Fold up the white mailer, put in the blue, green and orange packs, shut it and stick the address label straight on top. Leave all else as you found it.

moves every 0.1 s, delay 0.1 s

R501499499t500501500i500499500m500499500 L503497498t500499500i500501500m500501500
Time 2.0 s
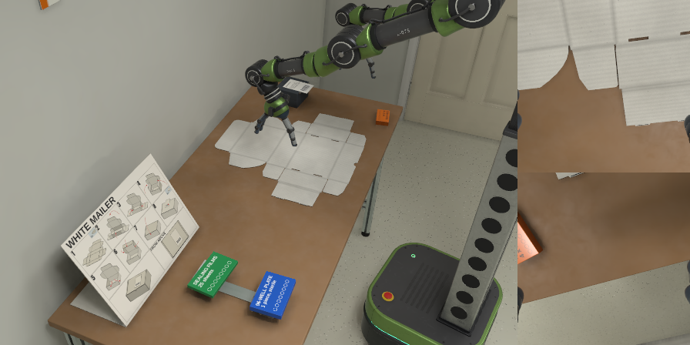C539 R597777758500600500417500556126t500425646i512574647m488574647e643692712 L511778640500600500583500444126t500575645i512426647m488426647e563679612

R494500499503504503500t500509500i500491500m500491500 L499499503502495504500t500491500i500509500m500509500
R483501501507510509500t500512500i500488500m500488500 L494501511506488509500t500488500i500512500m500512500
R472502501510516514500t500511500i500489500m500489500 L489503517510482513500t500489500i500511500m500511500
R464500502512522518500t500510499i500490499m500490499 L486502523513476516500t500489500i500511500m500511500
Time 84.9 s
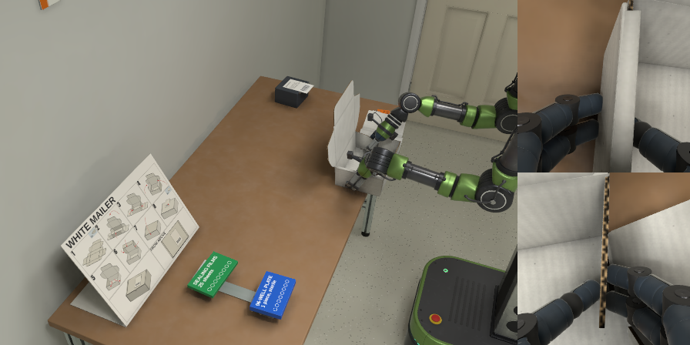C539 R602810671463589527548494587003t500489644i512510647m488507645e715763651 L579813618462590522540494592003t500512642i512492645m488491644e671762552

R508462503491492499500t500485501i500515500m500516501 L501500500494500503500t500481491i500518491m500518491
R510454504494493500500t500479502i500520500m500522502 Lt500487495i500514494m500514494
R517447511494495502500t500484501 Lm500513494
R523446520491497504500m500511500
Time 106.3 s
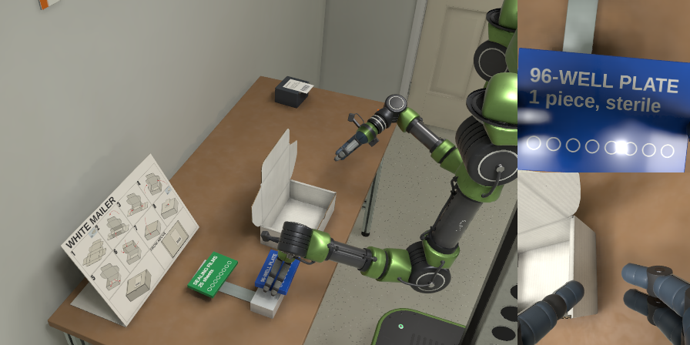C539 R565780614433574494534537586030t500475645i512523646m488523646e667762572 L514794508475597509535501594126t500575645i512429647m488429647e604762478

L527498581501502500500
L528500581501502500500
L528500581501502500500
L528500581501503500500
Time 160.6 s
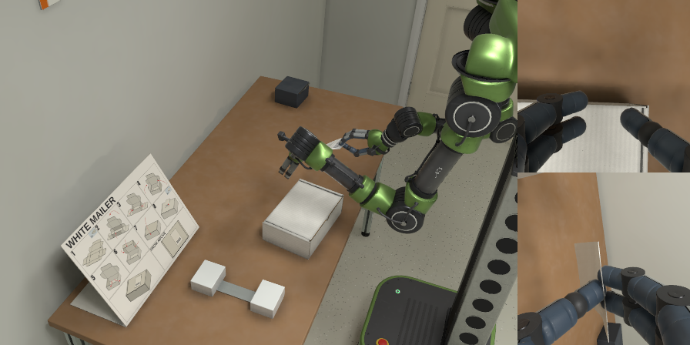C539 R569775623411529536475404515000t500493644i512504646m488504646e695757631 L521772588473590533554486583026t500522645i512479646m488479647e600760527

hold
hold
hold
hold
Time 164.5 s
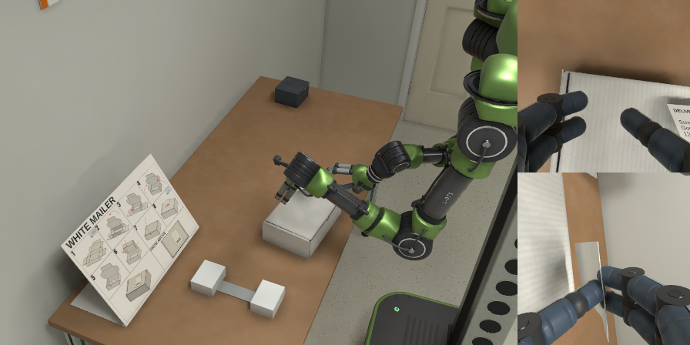C539 R548777579409529531474404514000t500493644i512504646m488504646e667762605 L518772558471590531549486586026t500522645i512479646m488479647e600760503

R480517467497500496500 L502506511494500499500
R487521473495500493500 L504513523488500497500
R495523482493499489500 L505520533482500496500
R501523490492499488500 L506523539479500496500
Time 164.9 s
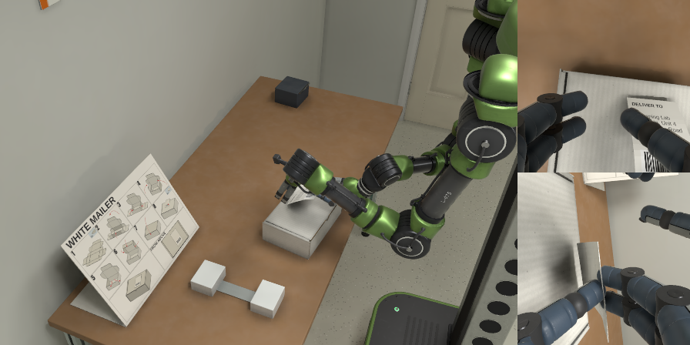C539 R542783568411534530470406517000t500493644i512504646m488504646e658763600 L518774562473593524549492587026t500522645i512479646m488479647e597759507

R504522496493499489500 L507526537481501495500
R505520498494500490500 L509528532485501495500
R504514498496500493500 L510531523491500494500
L510532517495500495500
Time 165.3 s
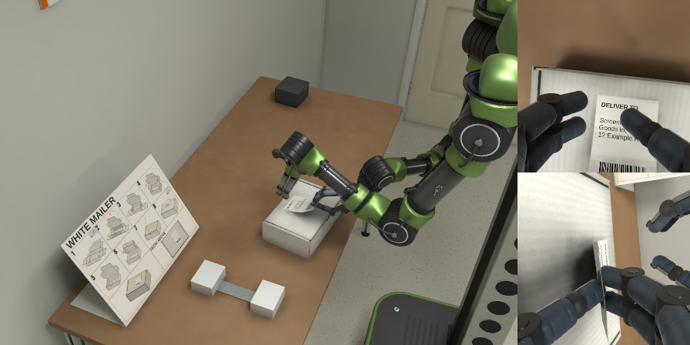C539 R543791566416547526459412524000t500493644i512504646m488504646e656763599 L520784574479598504549507587026t500522645i512479646m488479647e593756514

L508529511498500496500
L506525507499500497500
L504521504
L502517502
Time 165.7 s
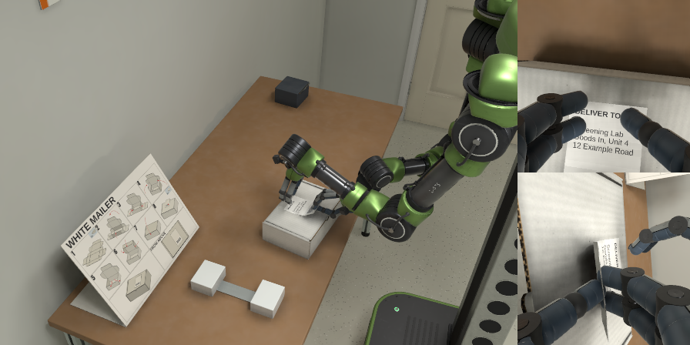C539 R543792566417549526457413525000t500493644i512504646m488504646e656763599 L522794578484599500550508587026t500522645i512479646m488479647e593756516

L501511500
Rt500523487m500476485 L502504499
L505498496
L509492494t500502501
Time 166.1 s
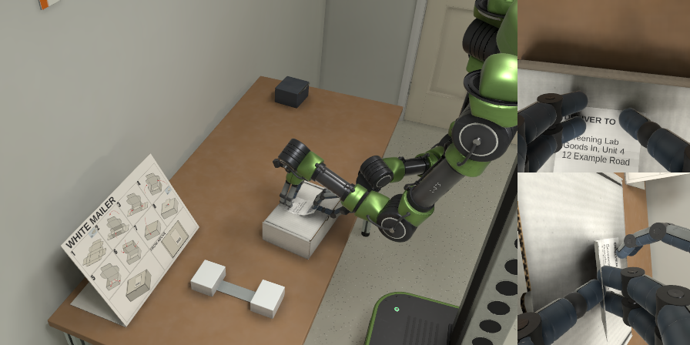C539 R543792566417549526457413525000t500493644i512504646m488503646e656763599 L523796578484599501550507587025t500521645i512479646m488479647e593756515

R499500501499500499500 L514492491
R497499502 L517496490
R497499503499500499500 L515504492
L509509495
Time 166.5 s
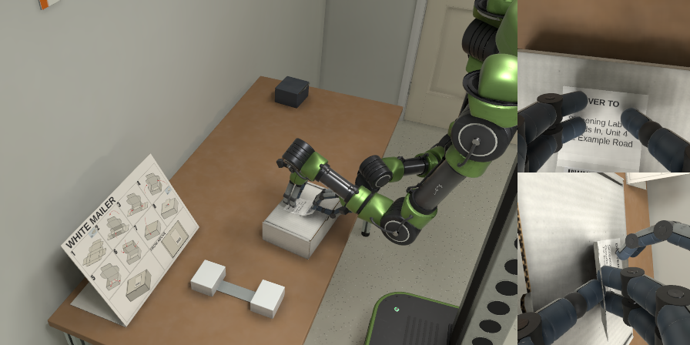C539 R543793566417550525456414525000t500493644i512504646m488503646e655763598 L527795575484599501550507587026t500522645i512479646m488479647e597758513

L504509498
hold
hold
hold
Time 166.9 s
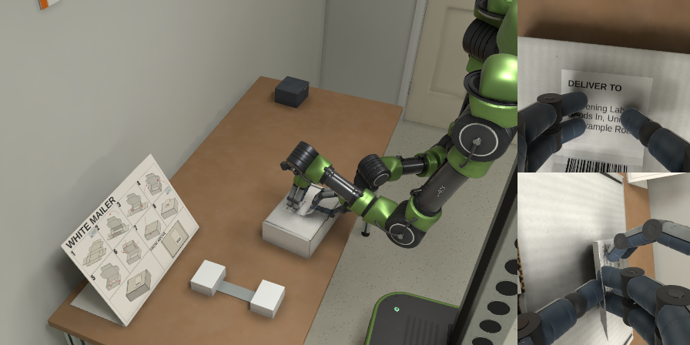C539 R542793567417551525455414526000t500493644i512504646m488503646e655763598 L528796575484599501550507587026t500522645i512479646m488478646e598758512

Rt500512494i500487493m500487493
Rt500499500i500499500m500499500
Rt500499500i500501500m500502500 Lm500501501
Rt500498500i500503500m500503500
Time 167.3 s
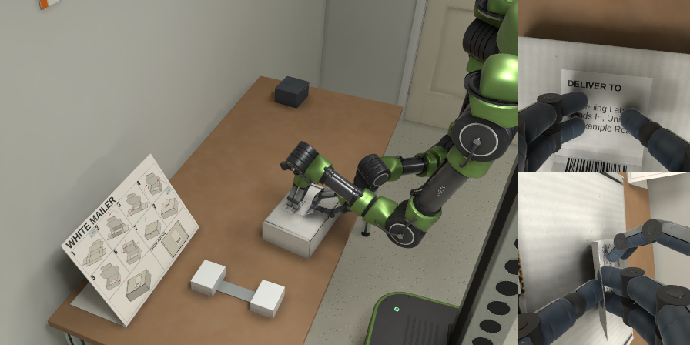C539 R542793567417551525455414526000t500491644i512504646m488504646e655763598 L528796575484599501550507587026t500522645i512479646m488478646e598758512

Rt500497500i500504500m500504500 Lt500501501
Rt500492500i500511500m500511500
Rt500486500i500514500m500514500
Rt500485500
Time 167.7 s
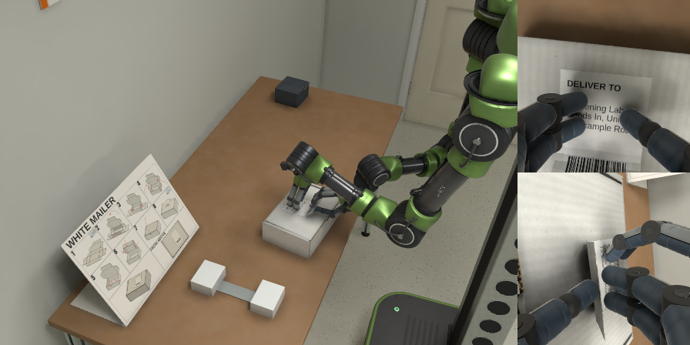C539 R542793567417550525455414526009t500485645i512511646m488511646e655763598 L528796575484599501550507587026t500521645i512479646m488478647e598759512

Rt500488500 Lt500502501
Rt500493500
L502500497
Rt500498501 L507494495
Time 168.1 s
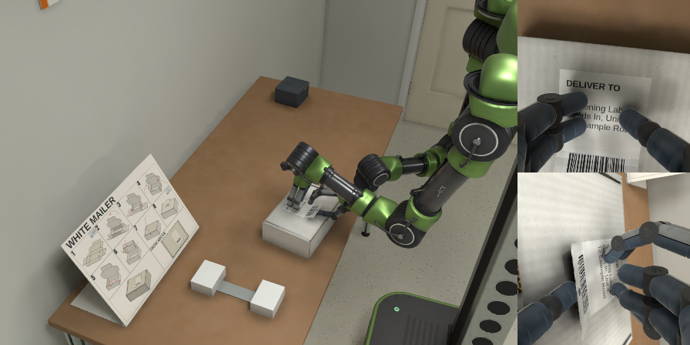C539 R542792567417550525456414526031t500472645i512520646m488520646e655763598 L528796575484599501550507587025t500521645i512479646m488479647e598759512

Rt500499501 L513491492t500503501
L519492489
Rt500500501 L519500489t500499500
Rt500500501 L513508492
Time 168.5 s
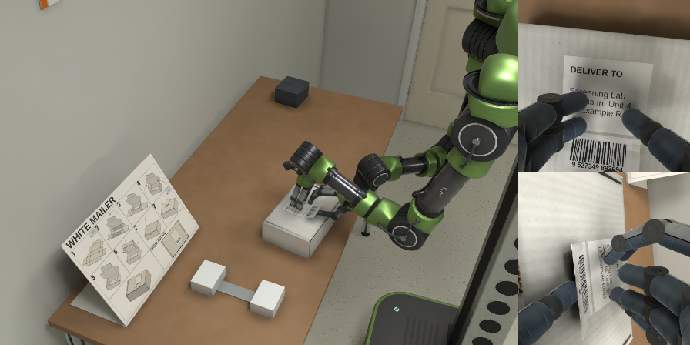C539 R542792567417551525455414526031t500472645i512520646m488520646e655763598 L532794572484599501550507587028t500524646i512479646m488479647e603760509

Rt500501500 L507511496
Rt500501500
Rt500502500
L501504499t500501500
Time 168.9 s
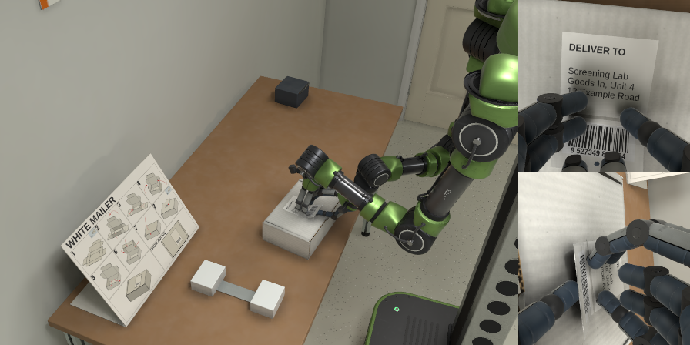C539 R542793567417550525455414526030t500474646i512520646m488520646e655763598 L535796571484599501550507587025t500521645i512479646m488479647e604760508

R502499499t500502500
R504499498
R506499496 Lm500499499
R508499495
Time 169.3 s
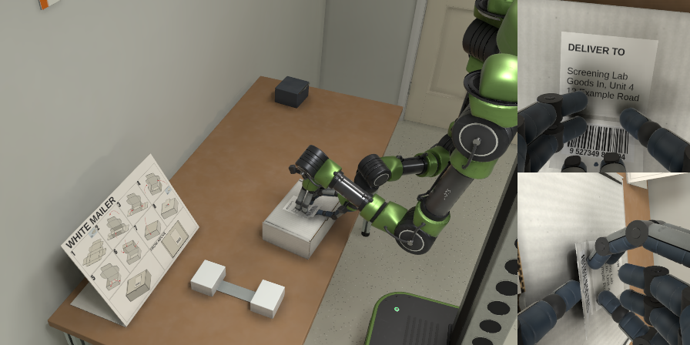C539 R543793566417550525455414526029t500474646i512520646m488520646e655763598 L535797571484599501550507587025t500521645i512479646m488479647e604760508

R509498494t500502499 Lt500502501
R511498494
R512497493t500503499 Lt500504501
R515496492 Lt500505502
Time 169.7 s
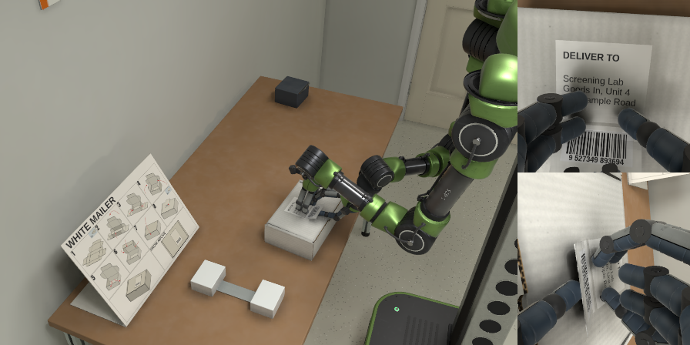C539 R545793565417550525456414525028t500475646i512520646m488520646e657763599 L535797571484599501550507586024t500520644i512479646m488478646e604760508

R514496492t500503499
hold
Lt500506502
R503498498 Lt500506502
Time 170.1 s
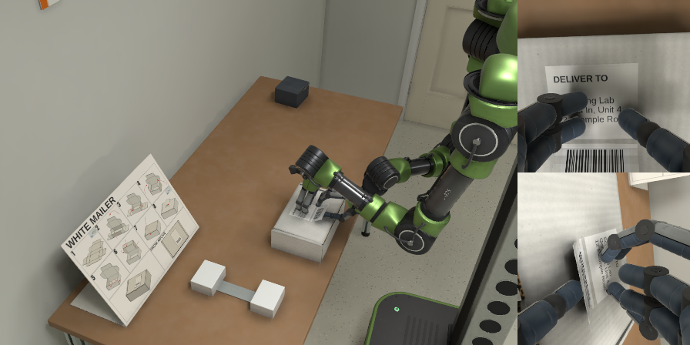C539 R548792563417550525456414525028t500475646i512520646m488520646e658763600 L535796571484599501550507586024t500520645i512479646m488478646e604760508

Lt500507503m500500501
hold
Lt500507503
Rt500503498 L500505500
L500507500t500508502
L500508500
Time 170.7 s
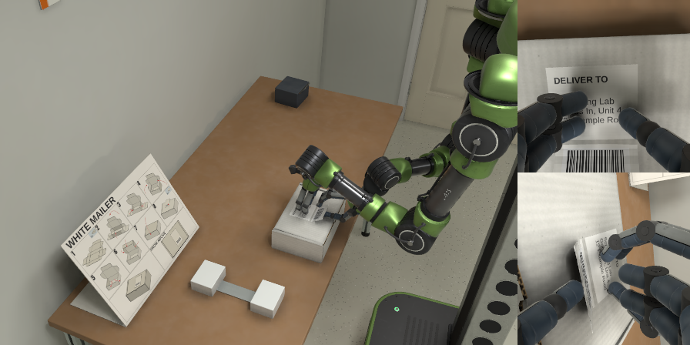C539 R549792563417550525456414525027t500476645i512520646m488520646e658763600 L535796571484599501550507586025t500521645i512479646m488478647e604760508

L500509500
L500509500t500509502
L500509500t500509503
R504498499t500502500 Lt500510503
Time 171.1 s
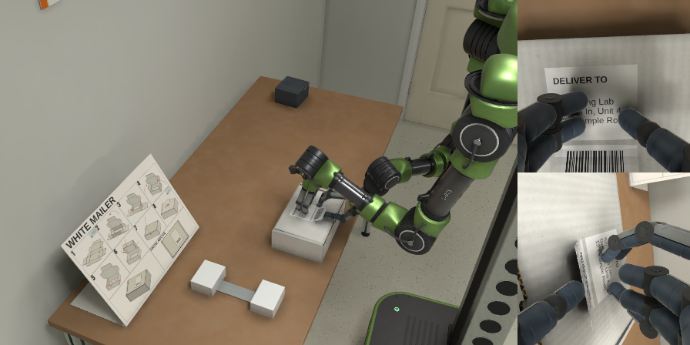C539 R549792563417550525456414525027t500476645i512520646m488520646e658763600 L535797571484599502550506586025t500520645i512479646m488478647e604760508

R505498498
R507497498
R507497497 Lt500511503m500501499
R508497497 Lt500511504
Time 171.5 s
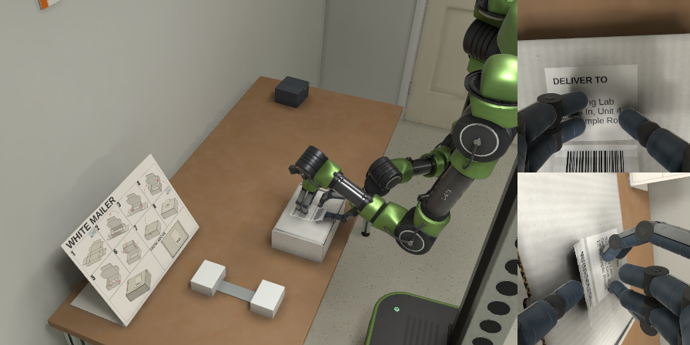C539 R550791562417550525456414525027t500476646i512520646m488520646e659763600 L535797571485599502550506586025t500521645i512479646m488479647e604760508

R508496497t500502499 Lt500512504
Rt500501500
hold
Lt500513503
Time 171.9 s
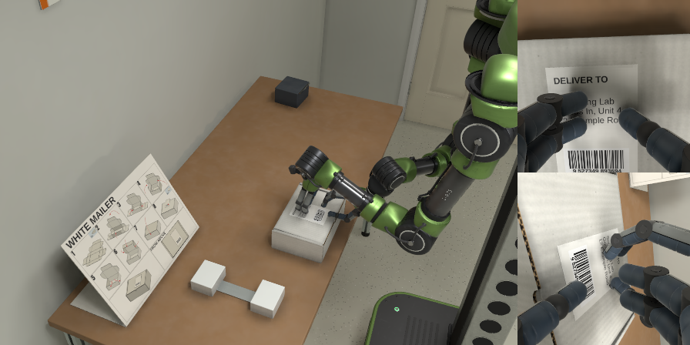C539 R552791561417550525455414525025t500478645i512520646m488520646e659763601 L535796571484599502550506587024t500521645i512479646m488480646e604760508

hold
Lt500513504m500499501
hold
Lt500514503
Lt500514503
R499501501
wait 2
R500500501 Lt500514503
hold
Lt500515503
Lt500515504
R507497503 L502504500498499500500
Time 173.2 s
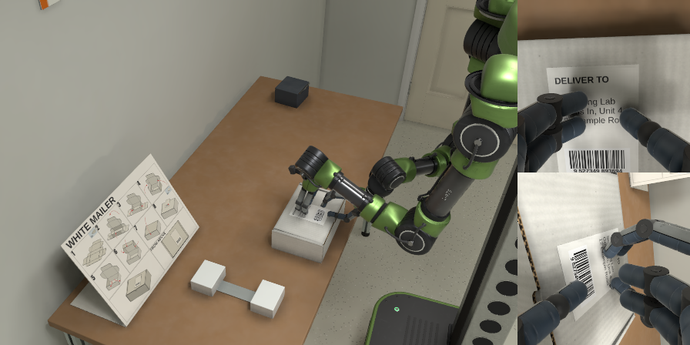C539 R552791562417550525455414525025t500478645i512520646m488520646e659763601 L535796571484599502550506587026t500522645i512479646m488478647e604760508

R519492506 L504495499498498500500
R531488516497503501500 L510492494499494500500t500515503
R539487530493507503500 L519494488499490500500
R542487543488510505500 L521499485500489501500t500496499
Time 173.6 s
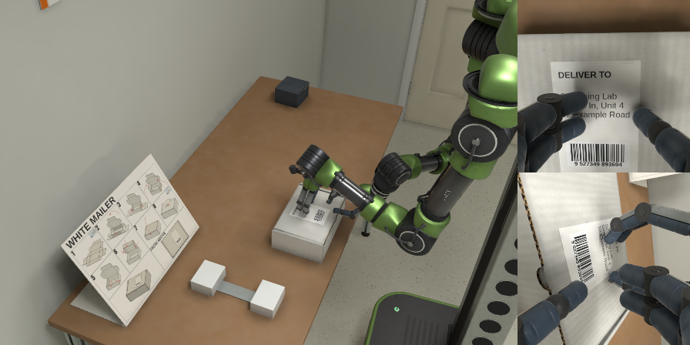C539 R559788566418551526457415529025t500478645i512520646m488520646e666762606 L537795569485599500545507589040t500536649i512479646m488478647e607761507

R543487552486512506500 L516507489500492501500t500488497
R542488557485513506500 L508511494t500488497
R541489559484514507500
R540489559484514507500 L503502498t500496499
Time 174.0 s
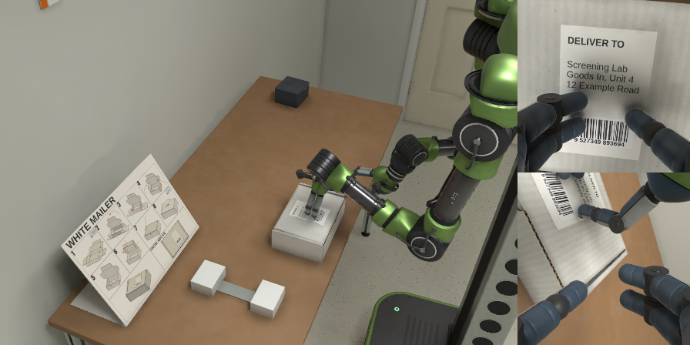C539 R573784585418550529468419549025t500478645i512520646m488520646e689757615 L541796567484599500539506592029t500525646i512479646m488478647e611762503

R539490558485514507500 L507495495
R536490552486513506500 L514492492t500497500
R530491543489511505500 L520493490
R522493529492508504500 L520500490
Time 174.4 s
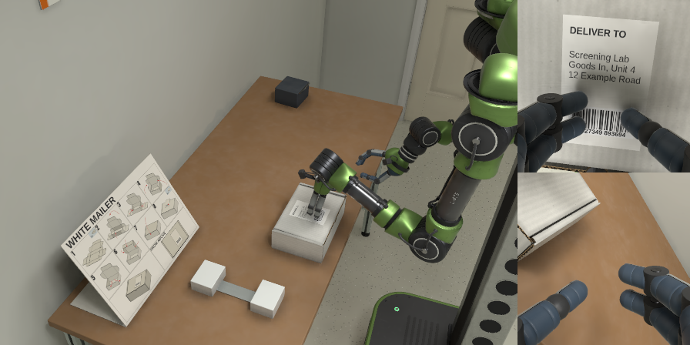C539 R585781603420550532481428566025t500478645i512520646m488520646e712746606 L544795565484599499538507592026t500522645i512479646m488478647e614762502

R512496516 L514509493t500501500
L506511497t500501500
L502509499
hold
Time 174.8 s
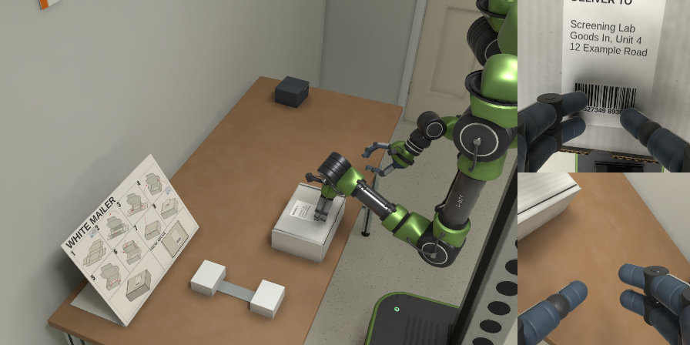C539 R588780607420550533485430570025t500478645i512520646m488520646e716743599 L548797563484599499538507592025t500521645i512479646m488478647e618763499

hold
L500497499499500501500t500502501
L501487500500500504500
L499474497502500506500t500502501
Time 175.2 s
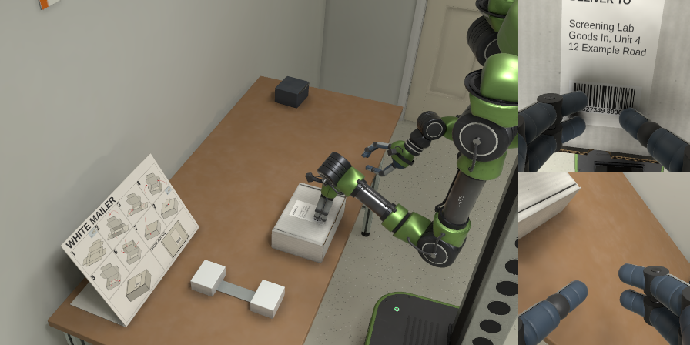C539 R588780607420550533485430570025t500478645i512520646m488520646e716744599 L548796563483599499538507592026t500522645i512479646m488478647e618763499

L496464491505500507500
L490459480509500507500
R501499499 L485457470513500507500
L480456463515500507500
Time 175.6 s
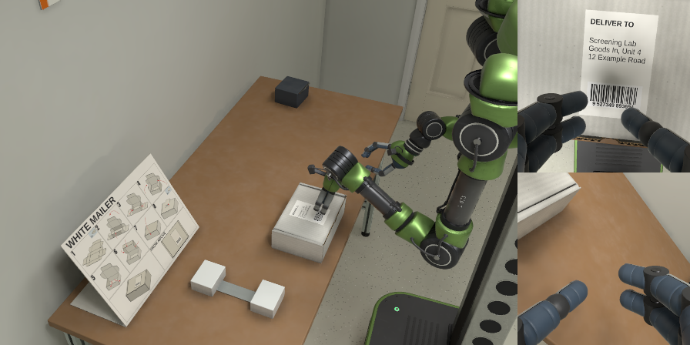C539 R588780607420550533485430570025t500478645i512520646m488520646e716743599 L545783559475597508538502592027t500523646i512479646m488478647e620763497

L479457460516500506500
L480461463514500505500
L484468470512500504500
L489478479508500503500
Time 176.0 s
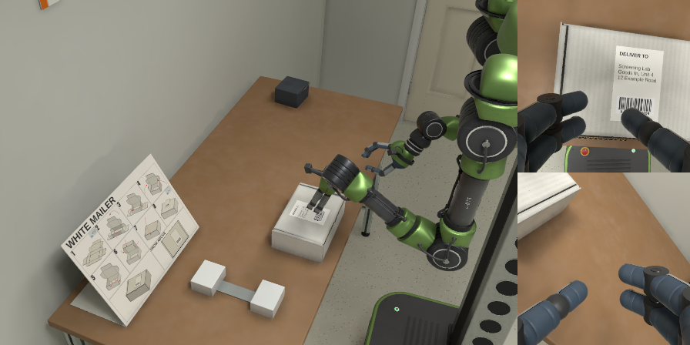C539 R588780607420550533485430570025t500478645i512520646m488520646e716743599 L538770547469592525538488592027t500523646i512479646m488478647e621763496

L494488488
hold
L500498499500499501500
hold
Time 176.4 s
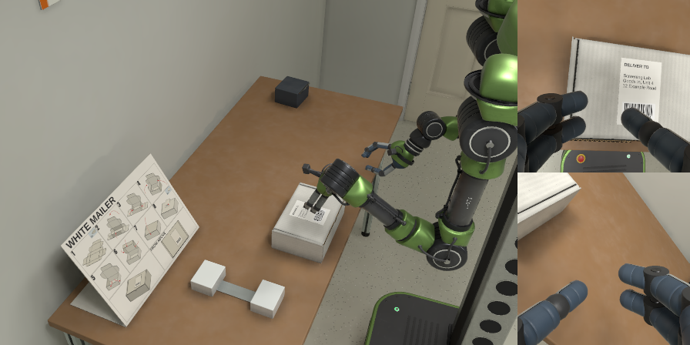C539 R588780607420550533485430570025t500478645i512520646m488520646e716743599 L537767544468590528538486591027t500523646i512479646m488478647e620763497

L501500500
hold
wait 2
R501500499 L500500500
L499501500
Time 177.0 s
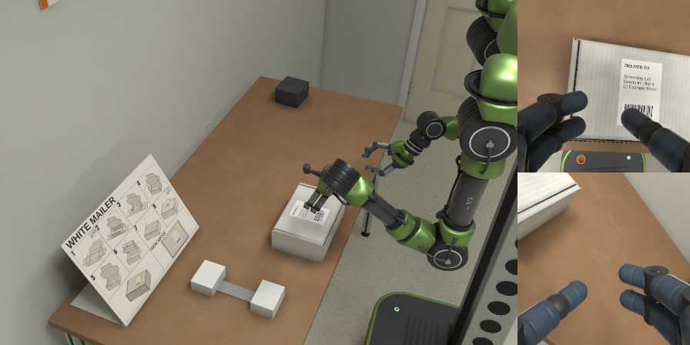C539 R588780607420550533485430570025t500478645i512520646m488520646e716743599 L537767544467590527538486591027t500523646i512479646m488478647e621763496

hold
L500500500
hold
hold
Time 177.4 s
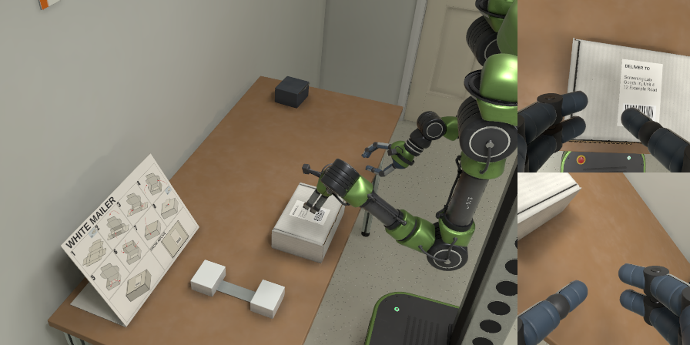C539 R588780607420550533485430570025t500478645i512520646m488520646e716743600 L536767544467590527538486591027t500523646i512479646m488478647e620763496

hold
hold
hold
hold
